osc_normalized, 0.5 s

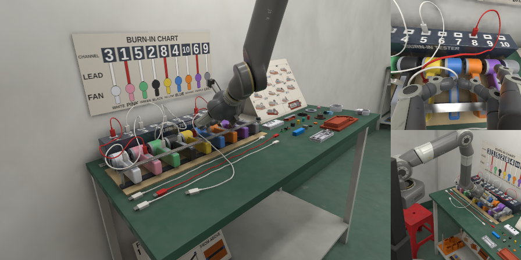R 654 -297 83, 64 -39 -66, -48 -87 5, 5, tips 0 -16 157, 30 94 177, 0 13 161, -30 95 177. Base. Camera 325 423 341, 45 -83 -33, -89 -45 -7

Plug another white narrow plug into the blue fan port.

[0.001, -0.002, -0.003, 0.000, 0.000, 0.000, 1.00, 0.000, 0.000, 0.000, 0.000, 0.000, 0.000, 0.000, 0.000, 0.000, 0.000, 0.000, 0.000, 0.000, 0.000, 0.000]
